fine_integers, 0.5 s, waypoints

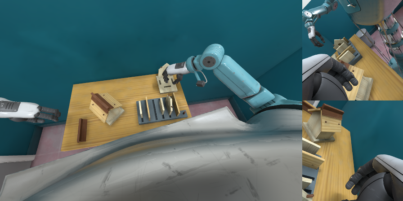R 385 -216 193, 7 1 -100, 61 79 5, 22, tips 15 28 124, 21 65 126, 4 65 126. L 327 338 239, 0 0 -100, 10 99 0, 38, tips 15 -20 124, 21 -73 125, 4 -73 125. Base. Camera 95 -18 652, 42 -13 -90, -29 -96 0
38482,-21556,19257,9893,29161,522,2185,1546,2840,12440,2124,6514,12554,404,6536,12553,32732,33815,23862,1634,31372,-43,3787,1528,-2028,12430,2108,-7313,12541,420,-7315,12519,0,0,0

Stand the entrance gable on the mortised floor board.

30884,-19417,18025,2661,31260,-18,2212,1557,2764,12441,2122,6521,12553,406,6543,12550,32718,33836,23877,1633,31371,-34,3798,1533,-2017,12429,2107,-7378,12553,419,-7314,12537,3,-4,0
